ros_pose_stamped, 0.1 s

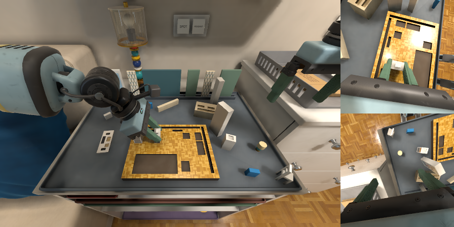R 474 -320 200, 0 0 -100, 0 100 0, 110. L 458 42 64, 3 -50 -86, -100 0 -3, 29. Base. Head 0 45. Camera 223 0 391, 71 0 -71, 0 -100 0
right_pose: {position: {x: 0.4737, y: -0.3197, z: 0.2002}, orientation: {x: 0.000, y: 1.000, z: 0.000, w: 0.000}}
right_gripper: {position: 0.1100}
left_pose: {position: {x: 0.4584, y: 0.0424, z: 0.0638}, orientation: {x: 0.681, y: -0.684, z: 0.196, w: 0.172}}
left_gripper: {position: 0.0293}
base: {forward: 0.0000, left: 0.0000, turn_left: 0.000}
head: {pan: 0.000, tilt: 0.787}

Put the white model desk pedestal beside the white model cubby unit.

right_pose: {position: {x: 0.4734, y: -0.3195, z: 0.2001}, orientation: {x: 0.000, y: 1.000, z: 0.000, w: 0.000}}
left_pose: {position: {x: 0.4598, y: 0.0439, z: 0.0608}, orientation: {x: 0.681, y: -0.676, z: 0.199, w: 0.199}}
left_gripper: {position: 0.0264}
base: {forward: -0.0002, left: -0.0001, turn_left: 0.000}
